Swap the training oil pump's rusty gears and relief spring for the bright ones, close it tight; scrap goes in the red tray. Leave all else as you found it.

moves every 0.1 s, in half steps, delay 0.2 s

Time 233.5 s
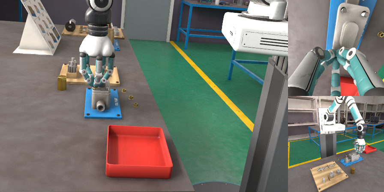C520 R468581502500600500585500448005t500489646i510497646m506509646r493508646l490496646e533442522

R503504501498428501500
R503504501500470500500
hold
hold
R503492501t500503499i496501498m498496498r502497498l504502498
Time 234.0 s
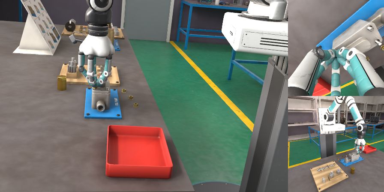C520 R468581502500600500600500507005t500490646i510497646m506509646r493508646l490496646e533442522

R504482500500508500500t500501500i499500500m500500499r501500500l501500500
R503480501500542500500t500497500i504499500m502503500r498503500l497499500
R503482501498580501500t500493500i507498500m504506500r496506500l494498500
R501486502498598501500t500493500m504505500r497505500l494498500
R502488504500602500500i505498500
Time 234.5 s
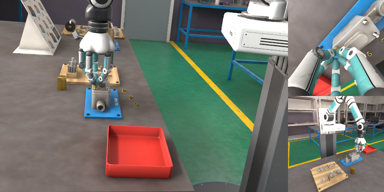C520 R468578502500600500599500485009t500488646i512497647m507511646r492510646l488496647e535441522

R501488502500602500500
R503488501500602500500
R503486501500602500500
R503486501500602500500
R503488501500602500500
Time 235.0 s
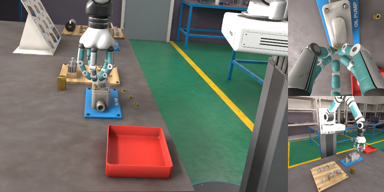C520 R468575502500600500545500411020t500482647i518495646m510515646r490514646l483494647e536439522

R501490502500602500500
R501488502500602500500
R502486504500602500500
R503488503498602501500
R503488503498602501500
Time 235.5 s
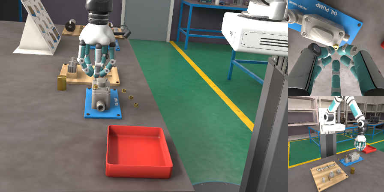C520 R468572502500600500452500412020t500482647i518494646m510515646r490514646l483494647e538437523

R501488502500586500500
R501494502500546500500
hold
hold
hold
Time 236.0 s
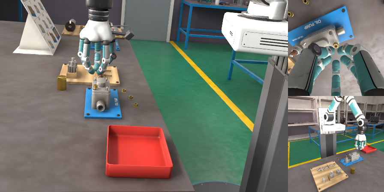C520 R468570502499600500407500463020t500482647i518494646m510515646r490514646l483494647e539436523

R503518501
R503538501
R503544501
R501538502
R501530502
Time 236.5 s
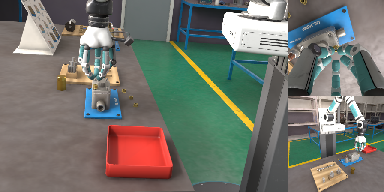C520 R468576502500600500407500462020t500482647i518494646m510515646r490514646l483494647e537438523

R501522502
R503512501
hold
hold
Rl499498500
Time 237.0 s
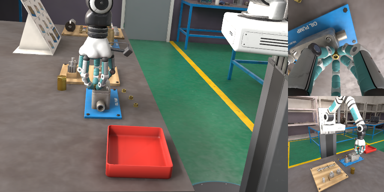C520 R468583502500600500407500462020t500482647i518494646m510515646r490514646l483495646e533443521

Rt500502500i499500500m500499500r500499500l501499500
Rt500505500i496501500m498496500r502497500l504500500
Rt500505500
Rt500505500i496501500m497496500r503497500l504500500
Rt500502500i495501500m497496500r503497500l504500500
Rt500500499i496501500m497496500r503497500l500499500
Ri495502500m499500500r499500500
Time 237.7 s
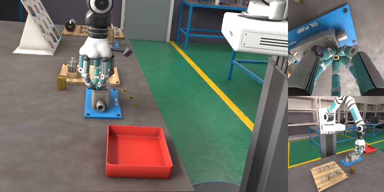C520 R468583502500600500407500462013t500486647i514495646m509512646r491512646l486497646e533443521

Rt500505497i496502497m497497497r502496497l505501497
Rt500509496i492503494m495493494r505492494l511503494
Rt500510496i491503493m494491494r507491494l513503494
Rl512503494
R501496502500492500500
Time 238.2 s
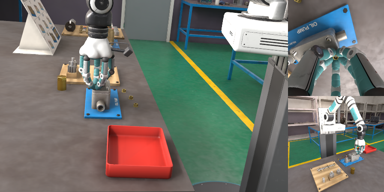C520 R468583502500600500407500462010t500487646i512496646m507510646r492511646l486497646e533443521

R501494502500486500500r506491494
R501494502500482500500i490502494m494491494
R503494501500482500500t500509495i490503494l512502493
R503496501500482500500r506490494
R503496501500482500500i489503494m493491494l513502493
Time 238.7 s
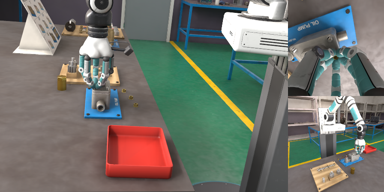C520 R468582502500600500410500456009t500487647i512496646m507510646r493510646l487497646e533443522

R503494501500480500500t500510495
R501492502500482500500m493490493r507490493l513503492
R501486502500490500500i489503493r507489493l514503492
R503476501i488503493r507489492
R503466503t500510494
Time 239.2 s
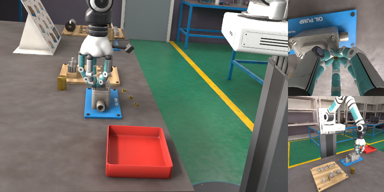C520 R468581502500600500420500439009t500487647i511496646m507509646r493510646l487497646e533442522

R503460501
R503474501t500511493i488504492m492490492r507489492l515502491
R501490502t500511494i487504492r507488492
hold
hold
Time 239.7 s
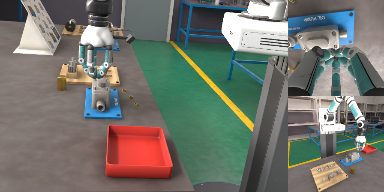C520 R468574502500600500421500438008t500487647i511496646m507509646r493510646l487497646e537438523

R530500500498530501500
R560504499498560501500
R579504498500580500500
R587506497500590500500
R589510496500594500500
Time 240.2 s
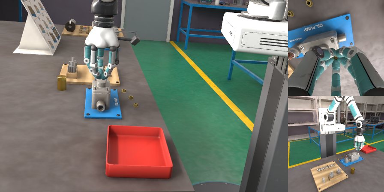C520 R474575502500600500410500457008t500487647i511496646m506509645r493510646l487497646e540435523

R587516497499594498500
R575536497499594498500i487503492m493491493l516502490
R558556500500594500500
R532572500500594500500
R513576501498588501500
